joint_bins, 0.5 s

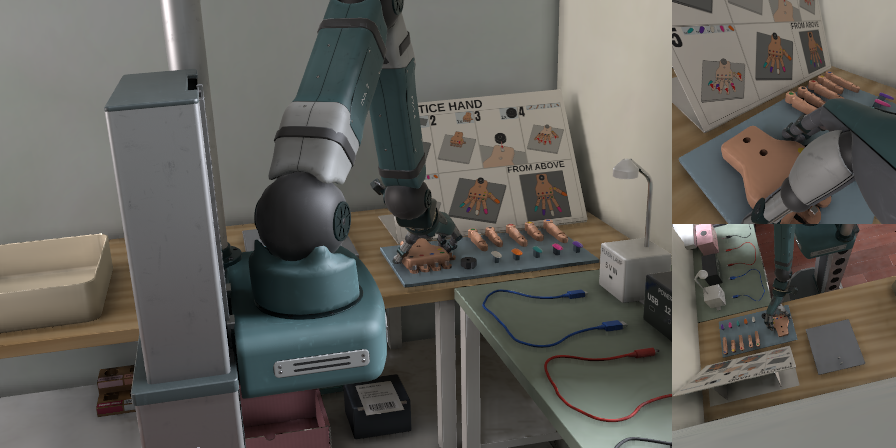R joints -56 39 125 -32 47, 336 472 28, -18 52 -84, 94 35 1, 95, tips 15 -8 124, 21 101 126, 4 103 125. Torso joints 568. Base. Camera -39 -938 591, 14 94 -32, 98 -17 -6

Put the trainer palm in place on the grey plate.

127 126 130 129 129 251 128 128 128 128 128 128 127 127 128 128 128 128 128
